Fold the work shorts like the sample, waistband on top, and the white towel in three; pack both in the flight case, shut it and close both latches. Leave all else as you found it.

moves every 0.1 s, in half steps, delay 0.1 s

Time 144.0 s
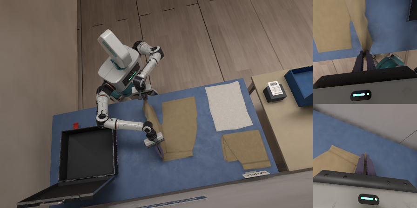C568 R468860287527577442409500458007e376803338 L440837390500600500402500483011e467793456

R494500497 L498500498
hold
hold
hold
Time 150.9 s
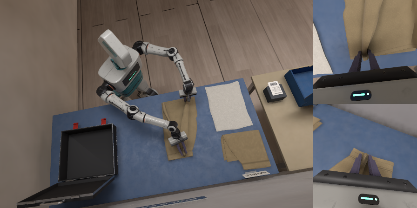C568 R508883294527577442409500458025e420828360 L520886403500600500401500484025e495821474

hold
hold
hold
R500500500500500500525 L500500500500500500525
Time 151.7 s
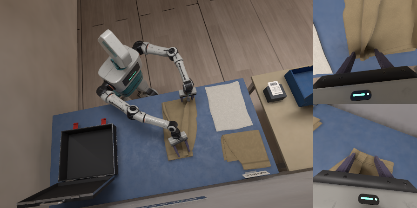C568 R508883294527577442409500458085e420828360 L519886403500600500401500484085e495821474

hold
hold
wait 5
R499500510 L501500496498500500500
R497502523498500500503 L503500490
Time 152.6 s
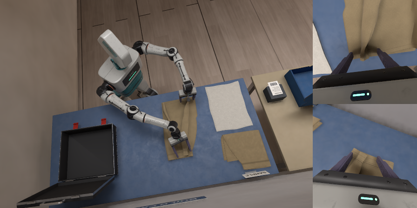C568 R508883294527577442409500458095e419827359 L519886403500600500401500484095e495821474

R495502527 L502502488496500499500
R498502531500498500506 L502502486494500499500
R498502534 L504502483494500499500
R499502540500498500509 L504502481492500499500
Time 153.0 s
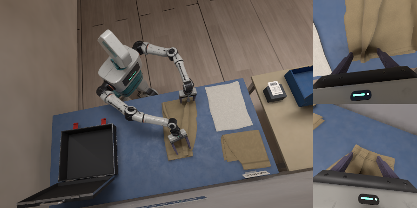C568 R508883301527576441409500458098e416823356 L520886400500600496401500484095e495822473

R501504542 L504502481492500499500
R503504542500500500503 L506502481492500497500
R506506546500498500500 L505502477490500497500
R508504545 L505500479490500497500
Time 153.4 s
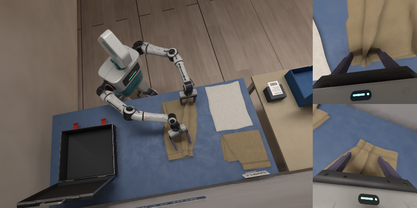C568 R508884310528576441410500457107e416820356 L521887396502599490401500484095e495823474

R511502543500496500500 L508500481490498497500
R515502540498494500500 L509500479488498498495
R519502540498492498500 L516500480488496498500
R525504539498490498494 L524500485488494498491
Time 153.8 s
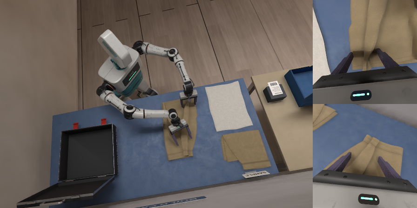C568 R512885319530575441411500454107e417819359 L523887391504598481402500483095e496824475

R531502534498488498500 L531500488488494498500
R534502530498486498484 L533498490488492498494
R533500518498486496500 L530498494490492497500
R532500512498486496487 L526498499492492497493
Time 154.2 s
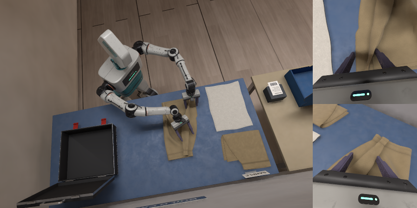C568 R518885326537573443416500445091e420821362 L529886389506596473403500477080e497826477

R533500510496488497500 L527500503494492499500
R533500508496488497488 L525500503494494499494
R533500508498486496500 L525500503496494499500
R533498508498486496487 L525500503496492497493e501494510
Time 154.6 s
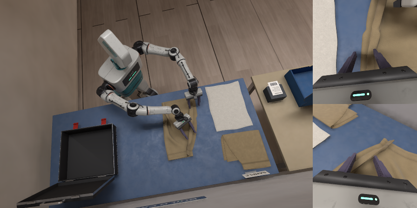C568 R526885328544571445422500437066e422823364 L535886389509595469404500472067e498827478

R531500506496486497500 L525500503494492497500
R531500506496486497487 L523498503494492499493
R529500506496486497500 L523500503496492499500
R523500507498486496488 L523500503496492499494
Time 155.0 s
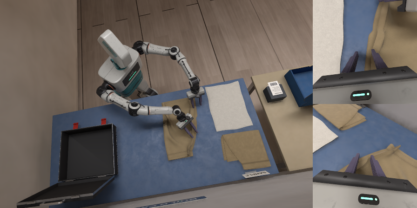C568 R533885330552568448429500429040e424826366 L540886390512593465406500466053e498827480

R519500506498486496500 L521500503496492499500
R515498504498488496497 L518498502496494499500
R509496505498490498500 L516494502496496499500
R505490505 L517490504
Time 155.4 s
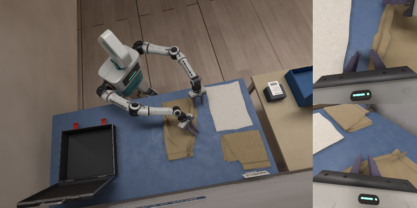C568 R536885331558566452436500423025e423827365 L545886390515592463408500461047e499827481

R501480508 L515482504
R500474512 L509474505500500500497
R500472512 L507472505500498500497
R499472510 L507472505500500500497
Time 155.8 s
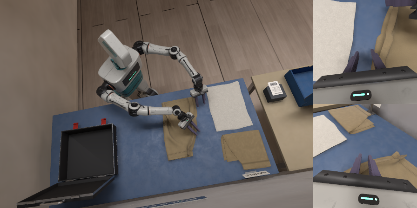C568 R537880333559566453437500422025e423824365 L547881391516591463408499460047e498825481

R499476508 L506476503
R499482506 L504480501
R501490506 L502490500
hold
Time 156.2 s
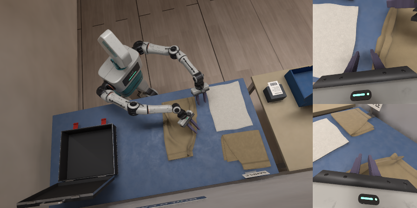C568 R537875335559566453437500422025e423821365 L549876392515591462408499461044e498824480

R500500500
hold
R498500498
hold
R498500496 L500500502 B500500502
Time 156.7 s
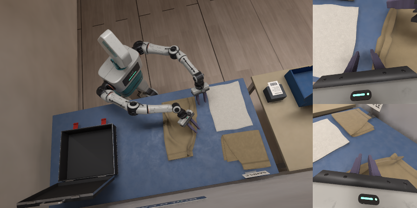C568 R536875335559566453437500422025e422821365 L549876392515591463408499461044e498824480

R498500496 L501500506500498500500 B500500503
R498500496 L503500508 B500500504
R495500493500502500500 L503500506 B500500505
R493500491 L503500506 B500500507
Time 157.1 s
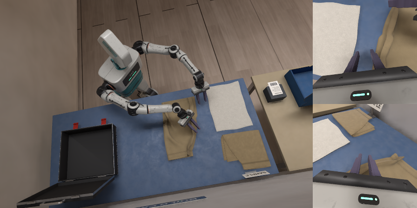C568 R537875336559566453438500421025e423821365 L550877395516591463409500459044e498824482

R491500489500502500500 L503500506500498500500 B500500508
R488500485 L503500506 B500500509
R486500482500504500500 L503500506 B500500510
R485500480 L501500506 B500500511
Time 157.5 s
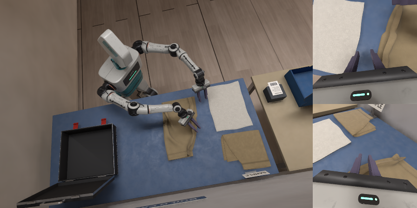C568 R538875337560566454439500421025e424820363 L552877400518591463410500456044e498824487

R483500480500504500500 L501500506 B500500512
R481500476500504500500 L503498506500498500500 B500500513
R479500474500506500500e486486486 L503500506 B500500514
R478500472500506500500 L501500506 B500500515
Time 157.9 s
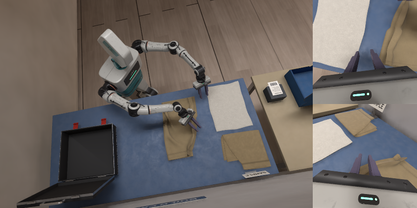C568 R539875338560566454439500421025e425818362 L555876408519591464413500452044e497824493

R476500469500506500500 L501500506 B500500516
R474500467500506500500 L503500506 B500500517
R473500465500506500500 L503500506500498500500 B500500518
R471500463500506500500 L501500506 B500500519
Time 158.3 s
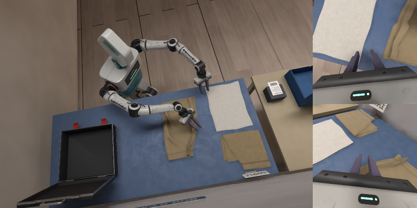C568 R540875339560565454440500420025e426816359 L558876418521591465415500447044e495824500

R469500460500508500500 L500500504 B500500519
R469500460500508500500 L500500504 B500500520
R466502458500508502500 B500500521
R466500456500508502500 L500500504 B500500522
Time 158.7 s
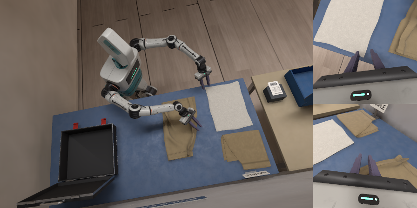C568 R541875340561565455440500420025e428814356 L560876430524591467419500441044e493824508

R466498454500508500500 L500500504 B500500522
R464500452500508500500 L500500504500498500500 B500500522
R462502450500508500500 B500500523
R462500450500510500500 L500500502 B500500523
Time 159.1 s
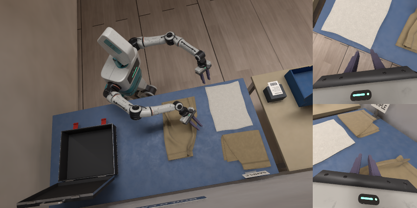C568 R541875340561566455441500420025e429813353 L562877444526591469424500435044e489824517

R462500450500510500500 L500500502 B500500523
R460500451500508500500e473488475 L500500502 B500500524
R459500449500510500500 L500500502 B500500524
R461498448500510500500 B500500524
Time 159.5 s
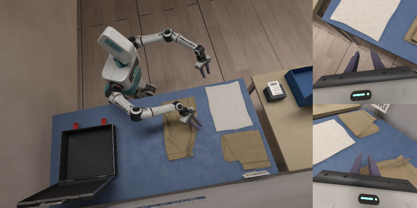C568 R541875341561565455441500419025e431810350 L563877459529591471430500429044e485824525

R459500447500510502500 L500500502 B500500524
R459502447500510502500 B500500525
R459502447500510500500 B500500525
R459500445500510500500 B500500524
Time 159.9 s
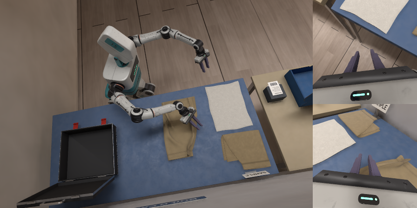C568 R542875342561565456441500419025e433810347 L563877474531591473435500424044e480824533

R459500445500510500500 B500500523
R459500445500510500500 L500500498 B500500524
R459500449500510500500 B500500524
R459500449500510500500 B500500523
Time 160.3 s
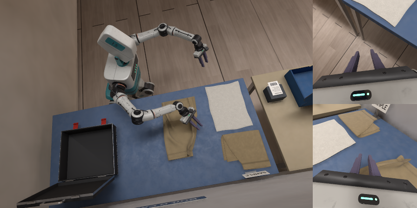C568 R542875341561565456441501419025e433810344 L562877487533591476441500419044e475824540

R461500446500510502500e467498476 L500500498 B500500522
R461500448500510502500e469498478 B500500522
R462500450500510500500e467502476 B500500522
R462502450500510500500 L500500498 B500500522
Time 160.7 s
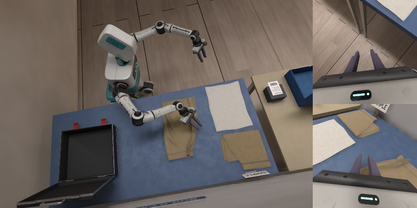C568 R541875341561566455441500420025e434811342 L560877497534591478446500416044e469824546

R464500452498508500500 B500500521
R464500452498508500500 L501498496 B500500520
R464500454500508500500 L501500496500502500500 B500500519
R466500454500508500500 L501500496e503492494 B500500518
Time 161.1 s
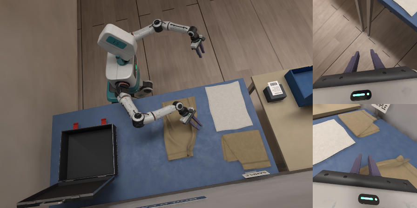C568 R541875340561565455441500420025e434813339 L557876508535591480451500413044e464824551

R466500458500508500500 L501500496 B500500518
R469500460500508500500 L501498496 B500500517
R471500461500508500500 L501500496 B500500516
R471502461500508502500 L501500494 B500500515
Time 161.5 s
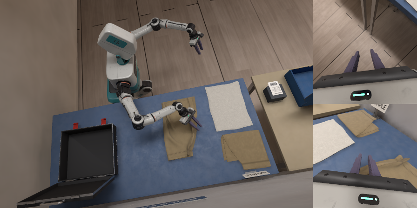C568 R540875340561565455440500420025e433816337 L555876517536591481456499410044e459823554

R473500463500508500500 L501500494 B500500514
R474500467500506500500 L501500494500502500500 B500500513
R476500469500506500500 L501500496 B500500512
R478500470500506500500 L501500496 B500500511
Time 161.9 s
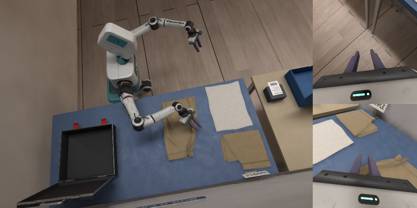C568 R540875339560566455440500420025e433820335 L553876523537591483459500409044e456823556

R479500474 L503500496 B500500510
R481500476500504500500 L503500494 B500500508
R483500478498506500500 L501500494500502500500 B500500507
R485500480 L503500494 B500500506
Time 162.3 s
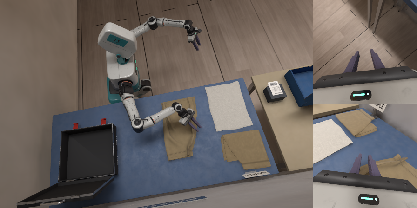C568 R539875337560566454439500421025e432823334 L552876526537591484461499408044e454823557

R488500483500504500500 L503500494 B500500505
R490500485 L501500494 B500500504
R493500491 L501500496502502500500 B500500503
R493500493500502500500 L501500496
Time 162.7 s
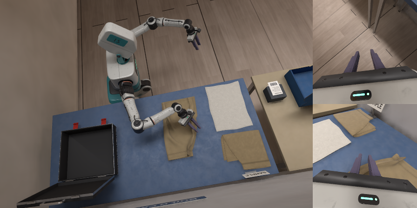C568 R538875336560565453438500421025e431826333 L551876528537591484462500408044e453823557

R491500491 L503500494
R489500491 B502500500
R487502494 L501500496 B505500501
R485502496 B508500501
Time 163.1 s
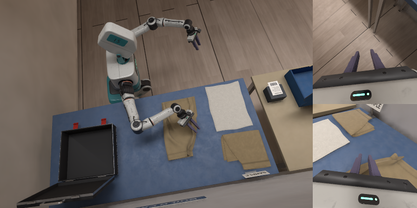C568 R536875335559565453438500422025e429828333 L552876527537591484461500408044e455823556

R479500495 L502502498 B511500500
R475500495 B512500499
R473502493 B513500500
R473500493 B514500500
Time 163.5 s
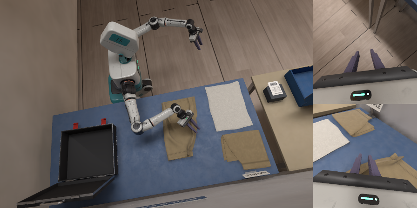C568 R536876335559565453438500422025e429833332 L557877527537591484461500408044e460823556

R473500495 B514500500
R473500495 B514500500
R475498495 B512500500
R481500496 B510500500
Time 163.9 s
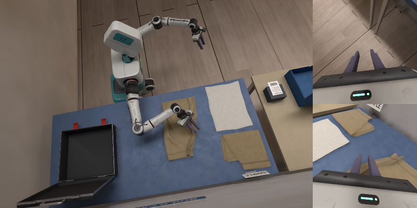C568 R536875335560565453438500421025e430840331 L563876529537591484461500408044e466823557

R484502498 B508500500
R490500499 B506500500
R494500499e500508502
Re502506502
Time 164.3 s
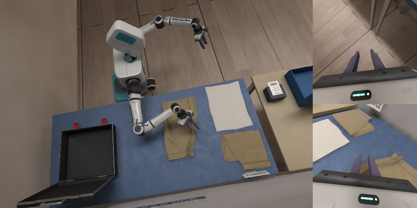C568 R537875335559565453438500422025e431842332 L566877529537591484461500408044e469823558

hold
hold
hold
R496496497502506502500 L494500499500502500500
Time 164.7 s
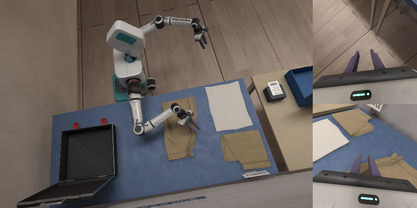C568 R536875335559565453438500422025e431843332 L566876529537591484461500408044e469823558

R491494491506512501500 L486498498502504502500
R488490487510516501500 L479496497502508502500
R486488484510520503500 L475496495502510502500
R484486482512524502500 L471496496504510503500
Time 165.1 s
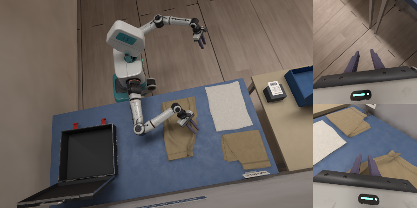C568 R534873332553569451429504430025e432840332 L562876528536592484456501410044e467823562

R481488480514526502500 L469496494505510505500
R481488478515528504500 L467496492504512503500
R481486478515530504500 L463496493502514504500
R479488478517530504500 L463496495503512506500
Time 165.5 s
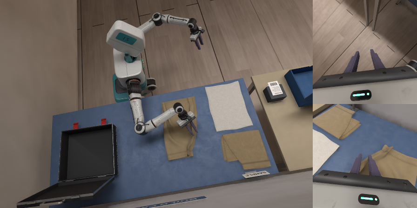C568 R529870328540576449415509447025e435836332 L554875527532593484448503414044e464822566

R479490478517528504500 L465494492505512505500
R481490478515528504500 L465494492504514503500
R481490480515530504500 L465496494504514503500e486490516
R479492480517530504500 L465496494505512505500e487488512
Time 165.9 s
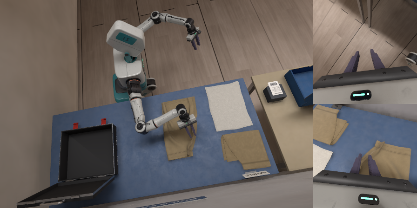C568 R525868323527583452406512469025e438832333 L547874526528595485440505420044e461820570

R479494480517530504500e513492504 L465496492503512506500e489490511
R481494480515528504500 L465496492502512504500
R481498480515528504500 L465496494504512503500
R483496480514530502500 L463494493505514505500
